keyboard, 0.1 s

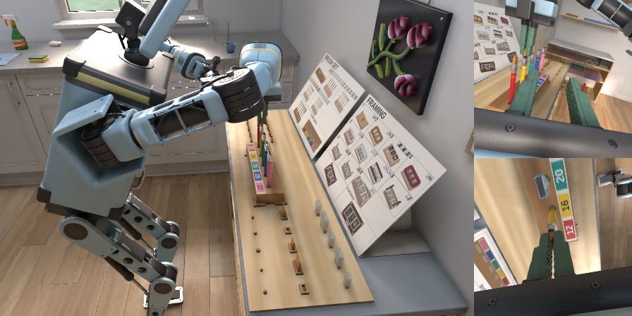R 69 518 1007, 0 100 1, -100 0 -8, 5. L -63 493 1183, 33 -4 -94, -94 -1 -33, 36. Base. Camera 1559, -1 55 83, 100 2 0

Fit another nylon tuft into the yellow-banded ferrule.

R> f6 x5
